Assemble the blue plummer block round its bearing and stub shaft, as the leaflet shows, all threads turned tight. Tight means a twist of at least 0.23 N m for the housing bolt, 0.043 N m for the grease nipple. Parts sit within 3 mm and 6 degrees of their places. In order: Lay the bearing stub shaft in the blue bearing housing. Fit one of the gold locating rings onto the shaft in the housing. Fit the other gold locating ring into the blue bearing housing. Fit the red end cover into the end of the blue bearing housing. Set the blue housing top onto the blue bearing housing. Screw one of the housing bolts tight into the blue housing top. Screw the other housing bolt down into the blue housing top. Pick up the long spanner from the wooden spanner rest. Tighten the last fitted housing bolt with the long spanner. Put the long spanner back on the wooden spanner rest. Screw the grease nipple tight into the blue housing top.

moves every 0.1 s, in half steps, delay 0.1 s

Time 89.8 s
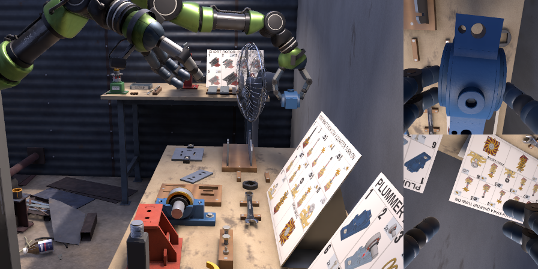C515 R491529461569570518456521588061t500461646i512539647m488538647e370535482 L569566615500600500599500489052t500536645i512466647m488466646e466494602

hold
L485492489500516500500
L472496480500534500500
L453504467500558500500
L441508458500576500500
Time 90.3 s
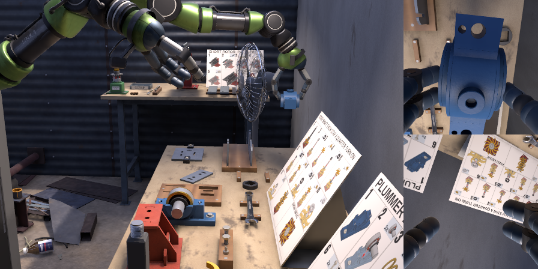C515 R491529461569570518456521588061t500461646i512539647m488538647e370535482 L568567614500600500599500483052t500536645i512466647m488466646e465496602

L432514451500590500500
L428514447500598500500
L428514445500600500500
L427516443498602500500
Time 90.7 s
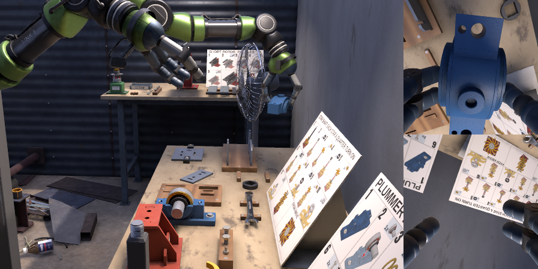C515 R491529461569570518456521588061t500461646i512539647m488538647e370535482 L559570607500600501583501444052t500535645i512466647m488466646e459504602

L427516443500600498500
L425518443500600494500
L426516445503598486500
L426516447504598480500
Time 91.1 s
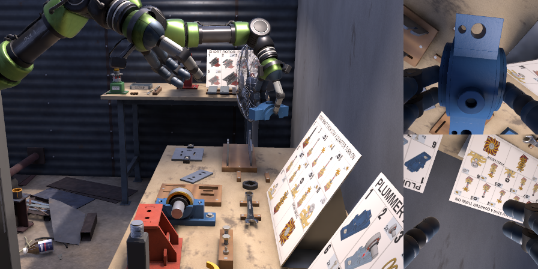C515 R491529461569570518456521588061t500461646i512539647m488538647e370535482 L548574599502600502542501409052t500535645i512466647m488466646e454509600

L426516449508596471500
L426516449512594467500
L426516447515592465500
L426518447518592467500
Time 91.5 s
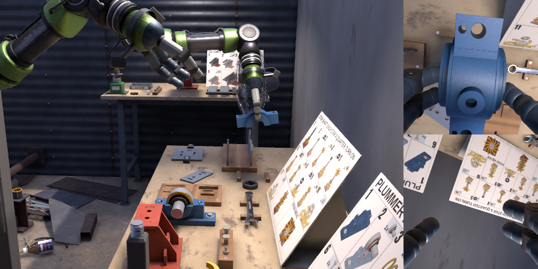C515 R491529461569570518456521588061t500461646i512539647m488538647e370535482 L538578592516599501492502400052t500535645i512466647m488466646e444518597

L426518449522592468500
L424518448524592470500
L424518448528592472500
L424520448530592476500
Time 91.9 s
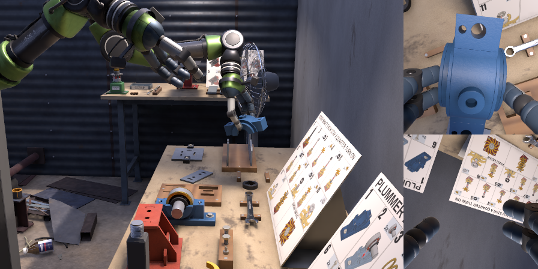C515 R491529461569570518456521588061t500461646i512539647m488538647e370535482 L527582584534594499448518417052t500536645i512466647m488466646e431526593

L424520448533592479500
L426520447535592483500
L426518447537592485500
L426518447537592489500
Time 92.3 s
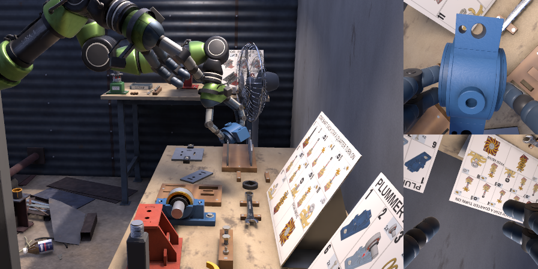C515 R491529461569570518456521588061t500461646i512539647m488538647e370535482 L517586576544590495419537455052t500536645i512466647m488466646e420531589

L424520448539592491500
L424520448540592493500
L424520448540592493500
L426518447538592495500
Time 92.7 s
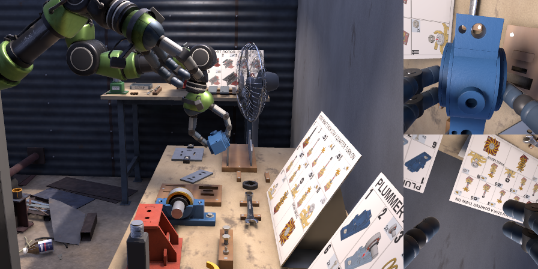C515 R491529461569570518456521588061t500461646i512539647m488538647e370535482 L506590567546588491412546507052t500536645i512466647m488466646e410533586

L426518447538592499500
L428518447538592503500
L430518449537592507500
L432518449537592515500
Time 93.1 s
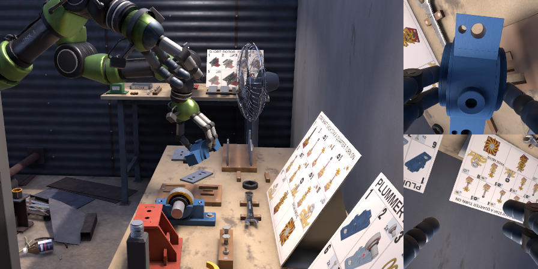C515 R491529461569570518456521588061t500461646i512539647m488538647e370535482 L495594559542590488429541557052t500536645i512466647m488466646e402535585

L434516453536590523500
L438516453534586531500
L442514454533582538500
L447512456531578540500t500466489i500528491m500528492
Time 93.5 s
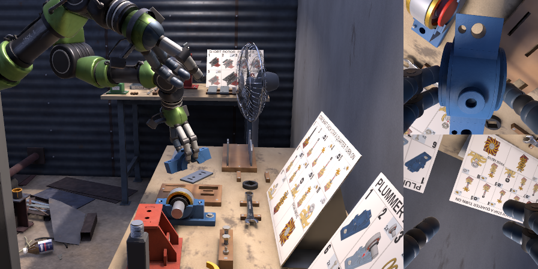C515 R491529461569570518456521588061t500461646i512539647m488538647e370535482 L485598551526596489462521590052t500536645i512466647m488466646e401535583

L455508463525566534500
L464504473518552527500
R496498500 L477500484511532517500
hold
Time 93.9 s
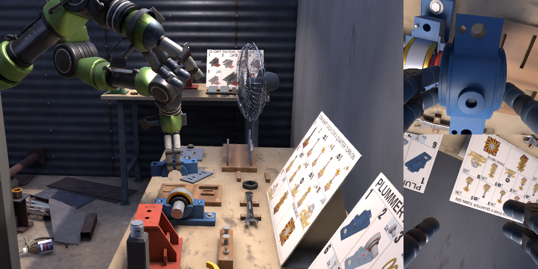C515 R491529460569570518456521588061t500461646i512539647m488538647e370535482 L477601545504600498496503600052t500536645i512466647m488466646e405534579

hold
hold
hold
hold
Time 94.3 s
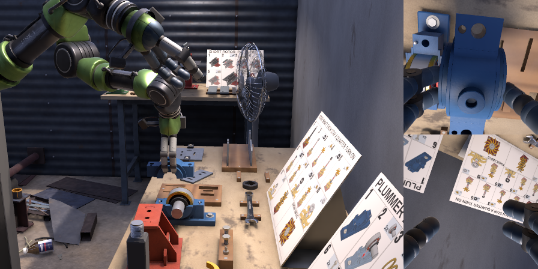C515 R491529460569570518456521588061t500461646i512539647m488538647e370535482 L475602544500600500504500600052t500536645i512466647m488466646e406534577

hold
hold
L498492502
hold
L500494502
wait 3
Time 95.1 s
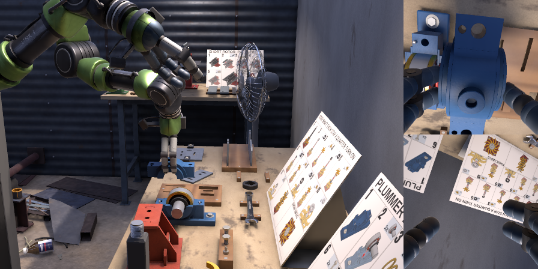C515 R491529460569570518456521588061t500461646i512539647m488538647e370535482 L476602545500600500504500600052t500536645i512466647m488466646e406534577

hold
L504492480504502500500
L511492459508502499500
L519492434512502499500
L524494422514500499500
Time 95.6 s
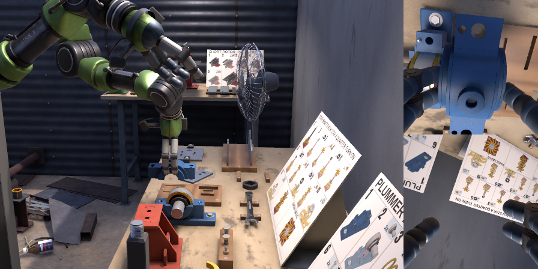C515 R491529461569570518456521588061t500461646i512539647m488538647e370535482 L477602541500600502504498600052t500536645i512466647m488466646e408533576

L528494414514500499500
L526496416514500499500
L519504434
L511514459506500500500
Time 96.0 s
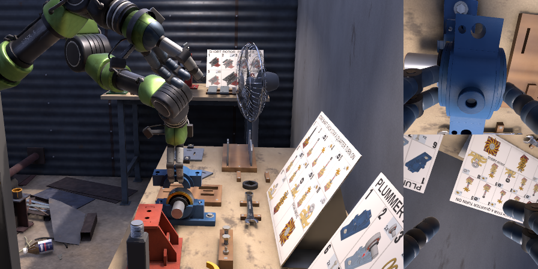C515 R491529460569570518456521588061t500461646i512539647m488538647e370535482 L481603529500599510504490599052t500536645i512466647m488466646e417528564

L503516482
L500512494
L500504502
L498498506
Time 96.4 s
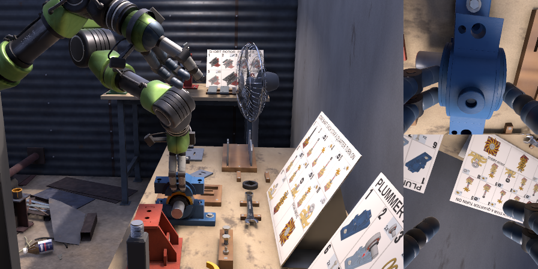C515 R491529460569570518456521588061t500461646i512539647m488538647e370535482 L482606525500599512504488599052t500535645i512466647m488466646e422524558

L499494508
L499492508
L499494510492500501500
L499496510486500501500
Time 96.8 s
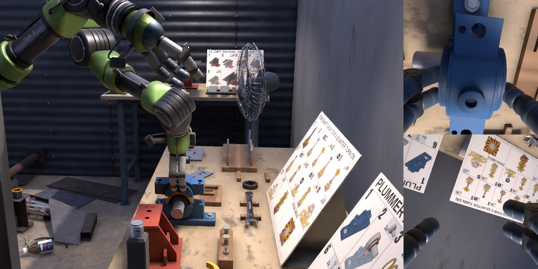C515 R491529460569570518456521588061t500461646i512539647m488538647e370535482 L483607526500599512504488599052t500536645i512466647m488466646e422524558

L499500510480500502500
L499500508480500502500
L496500504
L496500502
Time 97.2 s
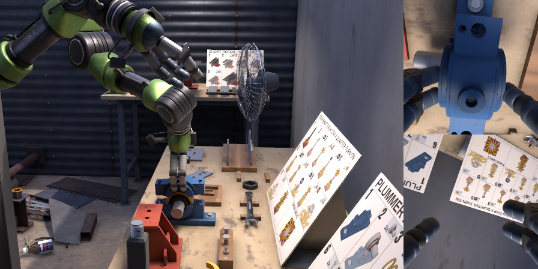C515 R491529460569570518456521588061t500461646i512539647m488538647e370535482 L483608527500600502504498600052t500536645i512466647m488466646e420526562

L496498500
hold
hold
hold
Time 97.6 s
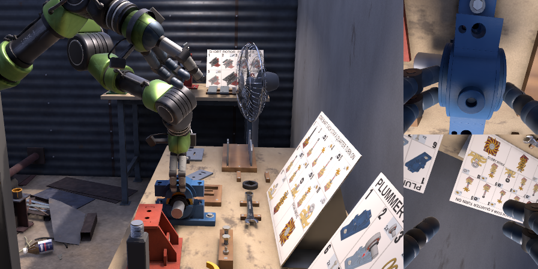C515 R491529460569570518456521588061t500461646i512539647m488538647e370535482 L483608527499600500504500600052t500536645i512466647m488466646e420527563

hold
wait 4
L498492502
hold
hold
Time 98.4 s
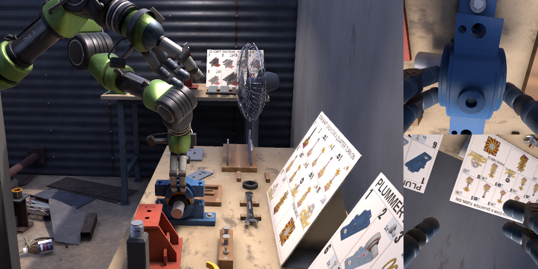C515 R491529460569570518456521588061t500461646i512539647m488538647e370535482 L483608527499600501504499600052t500536645i512466647m488466646e420527563

L498500502
L498508502
L498514502
L498516502
L498514500
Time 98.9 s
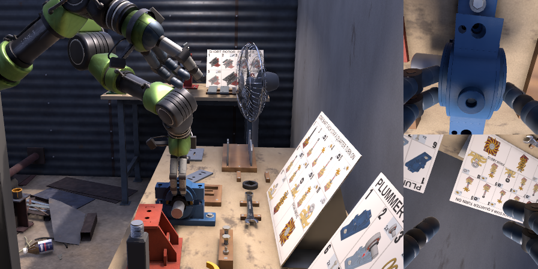C515 R491529460569570518456521588061t500461646i512539647m488538647e370535482 L483611527499600501504499600052t500536645i512466647m488466646e420526563

L498512500
hold
hold
hold
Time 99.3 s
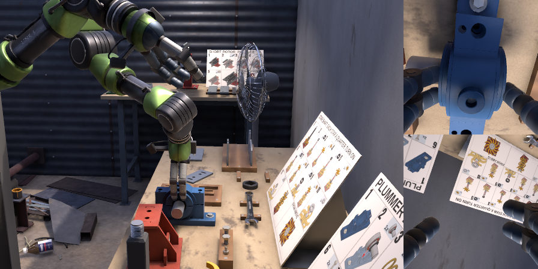C515 R491529460569570518456521588061t500461646i512539647m488538647e370535482 L483614527499600501504499600052t500536645i512466647m488466646e421526562

hold
L498496500
hold
L498496500
hold
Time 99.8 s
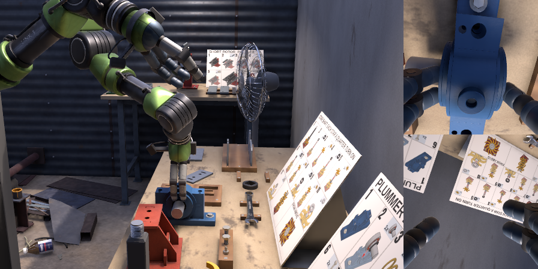C515 R491529460569570518456521588061t500461646i512539647m488538647e370535482 L483614527499600501504500600052t500536645i512466646m488466646e422525561

hold
Rt500504500i500496500m500496500 L498502500t500474494i500522494m500522495
Rt500512500i500488500m500488500 Lt500491499i500508499m500508499
Rt500512500i500488500m500488500 L498500500t500501500i500499500m500499500
Rt500513500i500488500m500488500 Lt500501499i500497500m500497500
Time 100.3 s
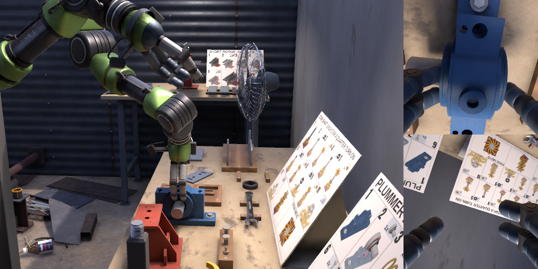C515 R491529460569570518456521588047t500468646i512532647m488532647e370535482 L483614527499600500504500600054t500537645i512466646m488466646e422525561

Rt500503499i500498499m500498499 Lt500502500i500496500m500496500
Rt500505498i500497499m500496499 Lt500502500i500495500m500495500
Rt500501500i500499500m500499500 Lt500511500i500488500m500488500
Rt500504500i500497500m500497500 Lt500513500
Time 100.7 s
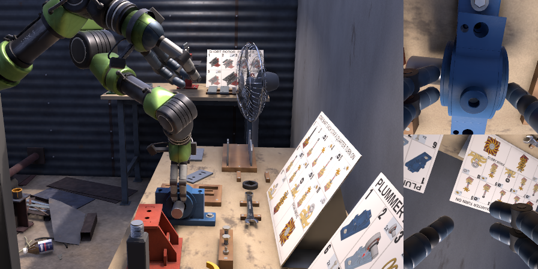C515 R491529460569570518456521588032t500476645i512526646m488525646e370535482 L483614526499600500504500600062t500541645i512462647m488462646e422525561

Rt500503500 Lt500507500
Rt500501500i500498500m500497500
Rt500501500i500499500m500499500
Rt500503500i500498500m500498500
R500502504t500501500i500500501m500499500
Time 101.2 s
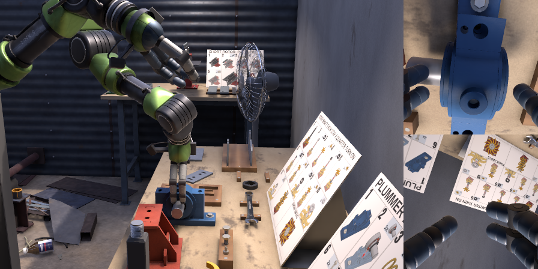C515 R491529460569570518456521588027t500479645i512523646m488522646e370535482 L483614527499600501504499600080t500550645i512453646m488452646e422525561

R505524512498496506500t500502500i500498500m500497500 L498498502
R512552523495492512500t500498500i500499500m500500501 L498494502
R521586539494488523500 L496472502
R528612548490484529500m500501500 L496448506498498498500
